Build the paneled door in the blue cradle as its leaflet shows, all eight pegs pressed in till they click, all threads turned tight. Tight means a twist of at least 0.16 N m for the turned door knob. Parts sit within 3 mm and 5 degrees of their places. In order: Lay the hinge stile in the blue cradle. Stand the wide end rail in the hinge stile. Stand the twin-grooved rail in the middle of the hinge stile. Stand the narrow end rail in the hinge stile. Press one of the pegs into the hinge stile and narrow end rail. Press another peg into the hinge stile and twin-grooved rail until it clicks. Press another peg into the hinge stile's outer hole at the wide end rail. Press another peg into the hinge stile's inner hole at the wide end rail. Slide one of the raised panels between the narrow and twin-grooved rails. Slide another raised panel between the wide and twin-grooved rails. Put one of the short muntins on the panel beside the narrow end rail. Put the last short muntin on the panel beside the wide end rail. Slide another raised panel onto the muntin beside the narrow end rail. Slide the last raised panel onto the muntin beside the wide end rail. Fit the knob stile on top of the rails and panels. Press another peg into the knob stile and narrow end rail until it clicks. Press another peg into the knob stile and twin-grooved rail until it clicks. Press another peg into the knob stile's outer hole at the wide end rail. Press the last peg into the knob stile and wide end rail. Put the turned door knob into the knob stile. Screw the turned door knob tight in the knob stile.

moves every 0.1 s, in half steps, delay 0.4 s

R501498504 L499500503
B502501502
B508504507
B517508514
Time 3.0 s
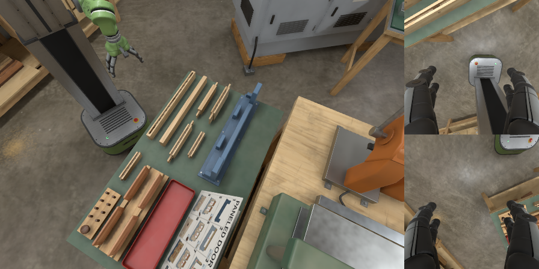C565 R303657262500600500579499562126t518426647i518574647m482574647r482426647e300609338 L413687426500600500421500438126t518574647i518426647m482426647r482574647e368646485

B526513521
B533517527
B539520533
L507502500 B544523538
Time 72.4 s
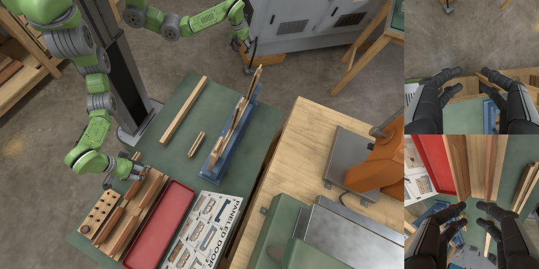C565 R442707306546588510420536548018t518483647i518517646m482517647r482483647e399682367 L556701472534594510583475449034t519525646i518475646m482474647r482525647e464674474

R408542453522522511500
R415542458520520509500
R426538465515516509500
R442530472512512508500
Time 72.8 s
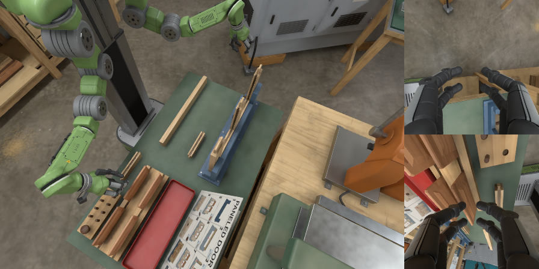C565 R419712294544588520429520567018t518483647i518517646m482517647r482483647e394672356 L556701472534594510583475449034t519525646i518475646m482474647r482525647e465674474

R461520483508510507500
R477510490504506505500
hold
hold
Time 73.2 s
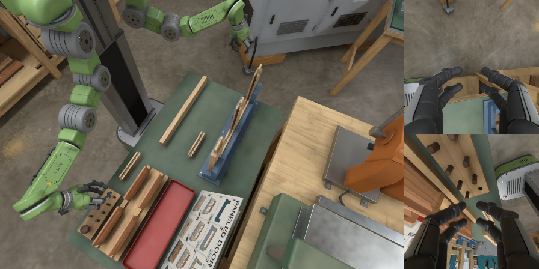C565 R401721285542586528438505578018t518483647i518517646m482517647r482483647e388669343 L555701472534594510583475449034t519525646i518475646m482474647r482525647e465674474

hold
hold
Re500474503
R498500504
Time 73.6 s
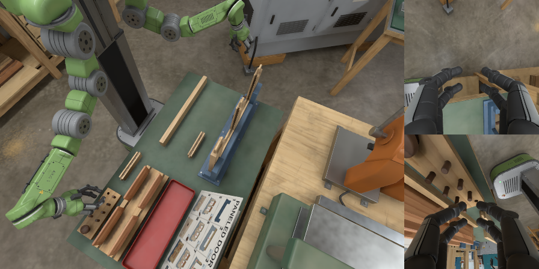C565 R396724282541586530442499581018t518483647i518517646m482517647r482483647e385669338 L555701472534594510583475449034t519525646i518475646m482474647r482525647e465674474

Re501474504
R500498503
hold
hold
R505504503
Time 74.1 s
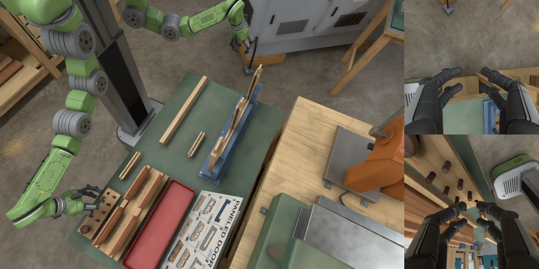C565 R396725282541586530442500581018t518483647i518517646m482517647r482483647e385669339 L555701472534594510583475449034t519525646i518475646m482474647r482525647e465674474

R508512504
R508522504497502500500e505514506
R508526504
R505522503
R503512503
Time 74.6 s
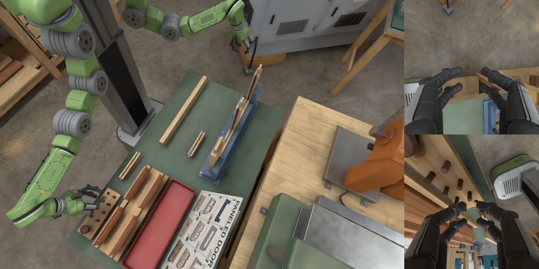C565 R396725282541586530442500581018t518483647i518517646m482517647r482483647e386669339 L555701472534594510583475449034t519525646i518475646m482474647r482525647e465674474

R500504503
R500500503
hold
hold
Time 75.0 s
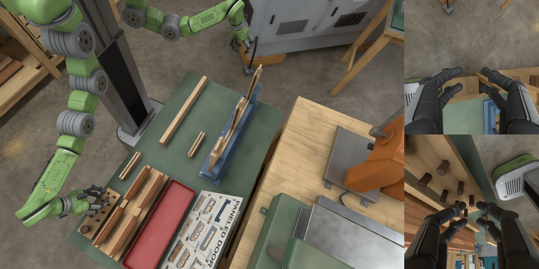C565 R398730282541587529442500582018t518483647i518517646m482517647r482483647e386672340 L555701472534594510583475449034t519525646i518475646m482474647r482525647e464674474

Rt500503500i500498500m500497500r500503500
Rt500506500i500496500m500495500r500505500
Ri500496500m500495500r500506500
Rt500506500i500495500m500495500r500506500
Rt500506500i500495500m500495500r500506500
Rt500501500i500501500m500495500r500506500
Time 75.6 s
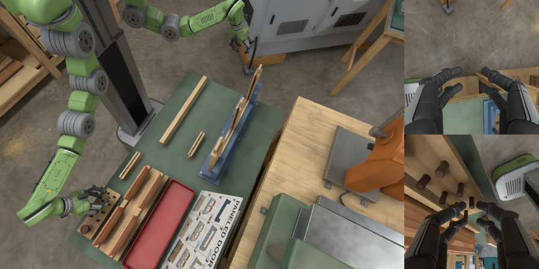C565 R398731282541587528443501582017t518484647i518516646m482516647r482484647e386673340 L555701472534594510583475449034t519525646i518475646m482474647r482525647e464674474

Ri500500499m500495500r500505500
Rt500504498i500495498m500498499r500503498
Rt500509496i500488496m500492496r500508495
Rt500513495i500483494m500486493r500514493
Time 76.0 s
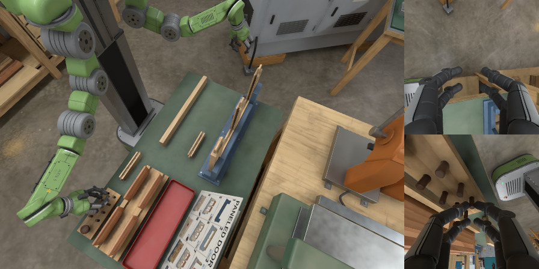C565 R398731282541587528443501582007t518490647i518513647m482510647r482491647e386673340 L555701472534594510583475449034t519525646i518475646m482474647r482525647e464674474

Rt500514494i500481492m500485492r500515492
Rt500513494
hold
hold
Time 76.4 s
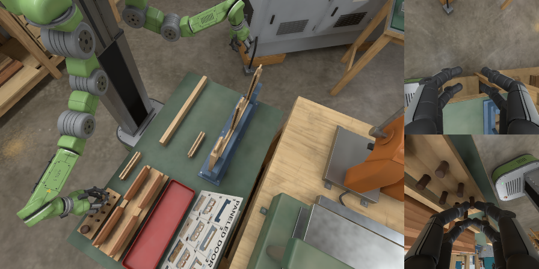C565 R398731282541587528443501582006t518491647i518513647m482507646r482494646e386673340 L555701472534594510583475449034t519525646i518475646m482474647r482525647e464674474

R500488503
R500474503
R498456501
R498446501
R500452503
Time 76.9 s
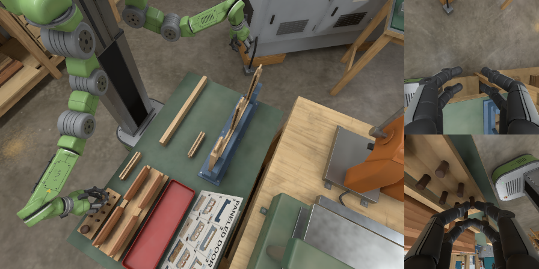C565 R398731282541587528443501582005t518492647i518512647m482506646r482495646e386673340 L555701472534594510583475449034t519525646i518475646m482474647r482525647e464674474

R500466503502498499500
R500480503
R498492501
hold
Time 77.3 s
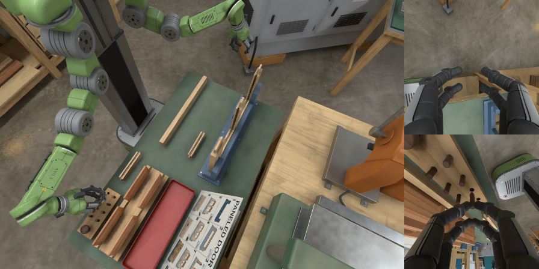C565 R398723282541587528443501582005t518492647i518512647m482506646r482495646e386668340 L555701472534594510583475449034t519525646i518475646m482474647r482525647e464674474

hold
R509492505497498500500
R520484509492494496500
R537476514485490494500
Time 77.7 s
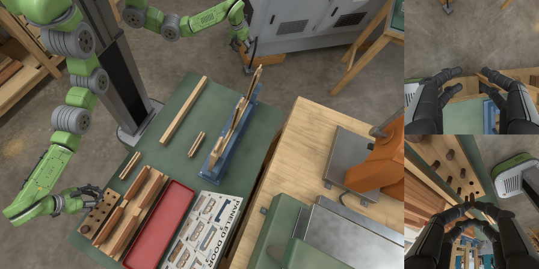C565 R398718282541587529442501581005t518492647i518512647m482506646r482495646e386665340 L555701472534594510583475449034t519525646i518475646m482474647r482525647e464674474

R551470518481488492500
R564462523477484490500
R576458524473482489500
R580458526472480487500
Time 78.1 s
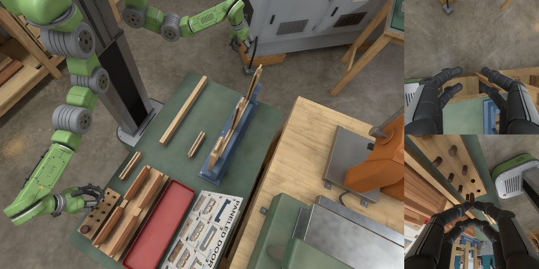C565 R400717283541587527440503580004t518492647i518512647m482506646r482495646e387665342 L555701472534594510583475449034t519525646i518475646m482474647r482525647e464674474

R579462528472480487500
R579466528471478490500
R579472528470478491500
R579478531470478491500
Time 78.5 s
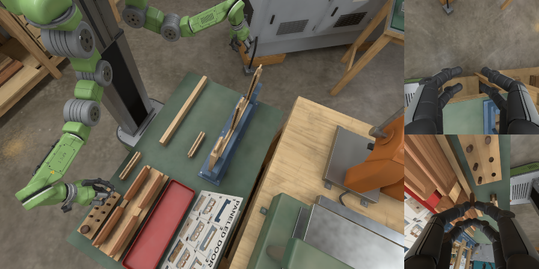C565 R414710286544588516433521571004t518492647i518512647m482506646r482495646e392669351 L555701472534594510583475449034t519525646i518475646m482474647r482525647e464674474

R579484534471478493500
R580488536471478493500
R579492537471478493500
R575496539469478494500
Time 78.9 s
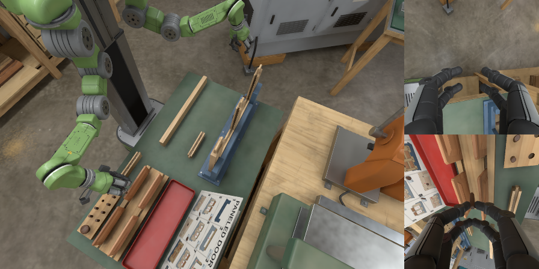C565 R429703291548587506426537555004t518492647i518512647m482506646r482495646e397676361 L555701472534594510583475449034t519525646i518475646m482474647r482525647e464674474

R575500542469478494500
R575504545471478495500
R572506545471478495500e502530537 Le500498500
R572508547471478495500
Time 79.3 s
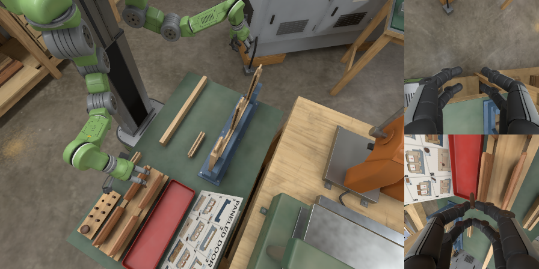C565 R447700298552585494420551532004t518492647i518512647m482506646r482495646e400683369 L556701472534594510583475449034t519525646i518475646m482474647r482525647e464674474

R569512550469478497500
R567512554469476497500
R565514555470476498500
R562516558470478498500
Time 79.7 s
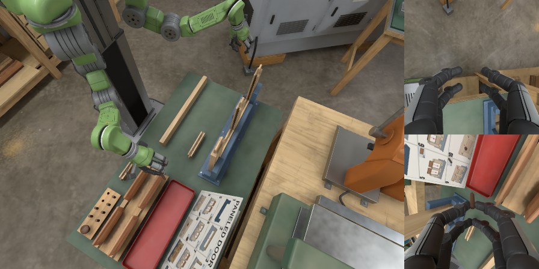C565 R466701308557581483419558503004t518492647i518512647m482506646r482495646e401688378 L556701472534594510583475449034t519525646i518475646m482474647r482525647e464674474

R562518561470478498500
R560520565469478500500
R557522564469478500500
R557524567469478500500
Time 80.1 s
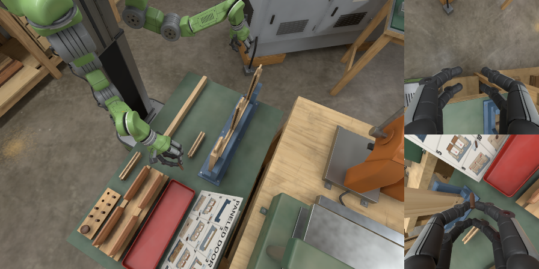C565 R481703319561576476421556477004t518492647i518512647m482506646r482495646e399693385 L556701472534594510583475449034t519525646i518475646m482474647r482525647e464674474

R558528569469478500500
R557532570467478501500
R555534571467478501500
R555536574468480502500
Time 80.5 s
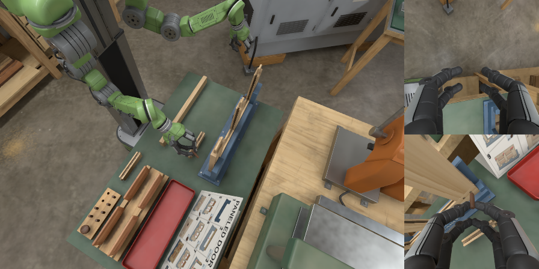C565 R494707332565569469426548452004t518492647i518512647m482506646r482495646e395695390 L556701472534594510583475449034t519525646i518475646m482474647r482525647e464674474

R556538576468480502500
R557540577466480502500
R553542575468482502500
R548538569471484503500
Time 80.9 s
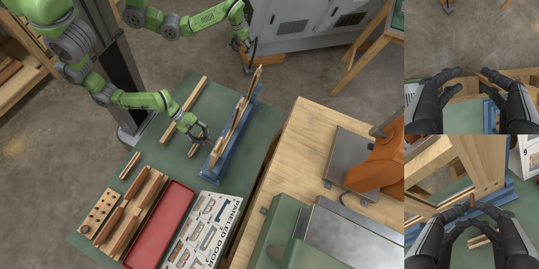C565 R507714347570562464435533431004t518492647i518512647m482506646r482495646e393697390 L556701472534594510583475449034t519525646i518475646m482474647r482525647e464674474

R541532557476486502500
R528524541483490501500t500511495i500481491
R516516526488494502500
R507508512
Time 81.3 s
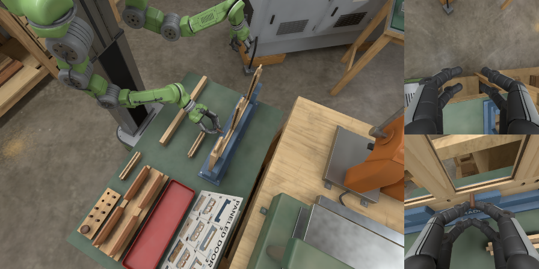C565 R518721361573555460444516419004t518492647i518512647m482506646r482495646e397699390 L556701472534594510583475449034t519525646i518475646m482474647r482525647e464674474

hold
hold
hold
hold
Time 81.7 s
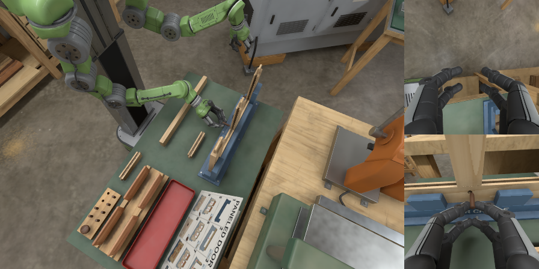C565 R527727373576550458451500413004t518492647i518512647m482506646r482495646e403700390 L556701472534594510583475449034t519525646i518475646m482474647r482525647e464674474

R497498500
R496498498
hold
hold
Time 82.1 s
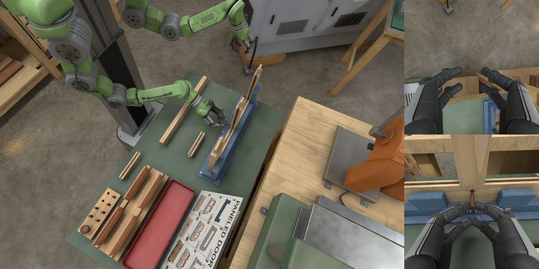C565 R527728373576550458452500412004t518492647i518512647m482506646r482495646e403700390 L556701472534594510583475449034t519525646i518475646m482474647r482525647e464674474

hold
R499500498
R500500497
R503500497
R506500495
R508498494
R509498495
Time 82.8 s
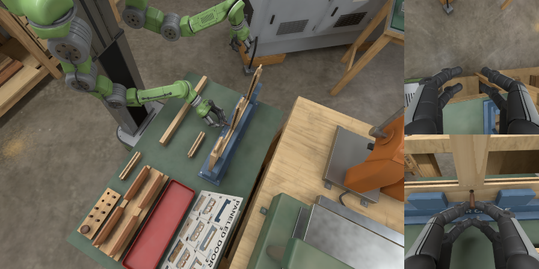C565 R527728373576550458452500412004t518492647i518512647m482506646r482495646e403700390 L556701472534594510583475449034t519525646i518475646m482474647r482525647e464674474

R509498495
R508498494
R508498494
R508498494
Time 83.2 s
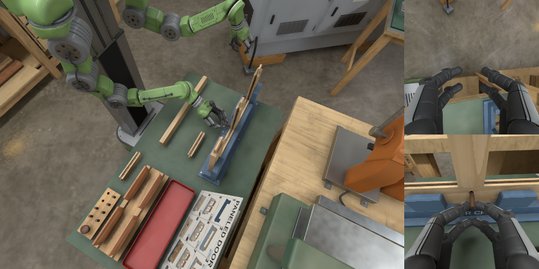C565 R528728372576550458452500412004t518492647i518512647m482506646r482495646e404700390 L556701472534594510583475449034t519525646i518475646m482474647r482525647e464674474

R508498494
hold
hold
hold
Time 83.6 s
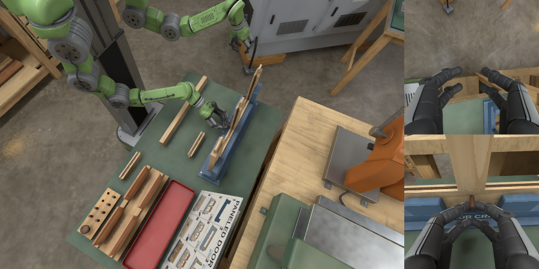C565 R531728371576550458452500412004t518492647i518512647m482506646r482495646e406700391 L556701472534594510583475449034t519525646i518475646m482474647r482525647e464674474

Rt500507497i500489496m500492496r500508496
R500500500t500501500i500499500m500499500r500501500
R502500499t500499500i500501500m500501500r500499500
Rt500499500i500501500m500501500r500499500
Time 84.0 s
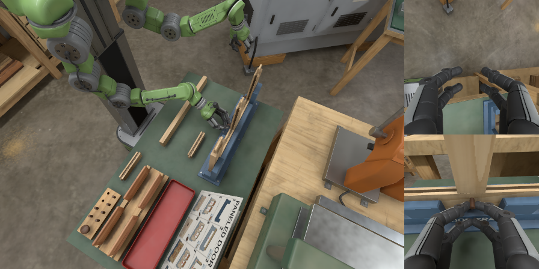C565 R532728370576550458452500412004t518492647i518512646m482506646r482495646e408700391 L556701472534594510583475449034t519525646i518475646m482474647r482525647e464674474

R497498500t500498499i500502499m500502499r500498499
R493498503t500497500i500502500m500502500r500498500
R488498504t500494499i500505499m500506500r500493500
R488500504t500496500i500503500m500506501r500493501
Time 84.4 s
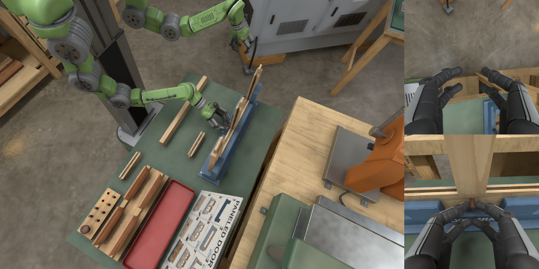C565 R532728370576550458452500412008t518490647i518514647m482508646r482494646e408700391 L556701472534594510583475449034t519525646i518475646m482474647r482525647e464674474

R488500504i500501500r500494501
R490498503i500498500
R490496503t500504500i500497500m500497500r500504500
R490496503t500505500i500495500m500495500
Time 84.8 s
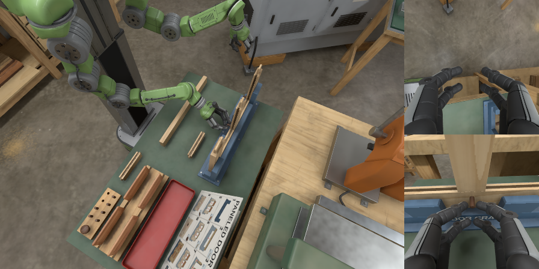C565 R531728371576550458452500412014t518487647i518516647m482510646r482491646e407700391 L556701472534594510583475449034t519525646i518475646m482474647r482525647e464674474

R488496502t500505500r500505500
Rt500505500i500495500m500495500r500505500
Rt500505500i500495500m500495500r500505500
R503498497t500505500i500495500m500495500r500505500
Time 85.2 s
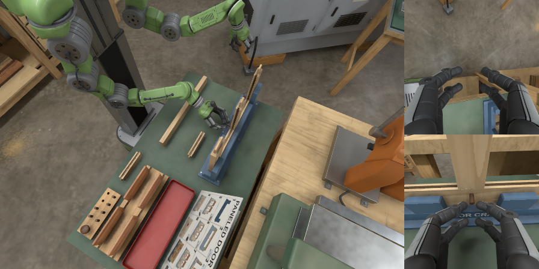C565 R529728371576550458452500412015t518485647i518516646m482514646r482486647e405700390 L556701472534594510583475449034t519525646i518475646m482474647r482525647e464674474

R506498495i500495500m500496500
R508498494t500502500i500495500
R508500494t500504498i500495498m500494497r500506497
R509500492t500507497i500491496m500490495r500511495
